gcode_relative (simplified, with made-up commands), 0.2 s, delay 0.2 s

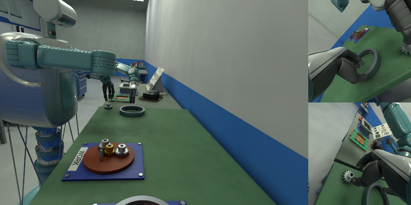R 327 116 953, 1 0 -100, 34 94 0, 40, tips 15 20 124, 23 75 125, 6 74 125. L 480 115 938, 2 -21 -98, -7 97 -21, 31, tips 15 -23 124, 24 -70 126, 6 -70 125. Base. Camera 493 -936 1231, 12 96 -27, 99 -11 7

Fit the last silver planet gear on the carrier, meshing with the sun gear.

T1 G91 G1 X0.0 Y0.1 Z-2.6 A0.0 B0.0 C0.0 S39.6
T2 G91 G1 X0.1 Y0.0 Z-0.5 A0.0 B0.0 C0.0 S30.9
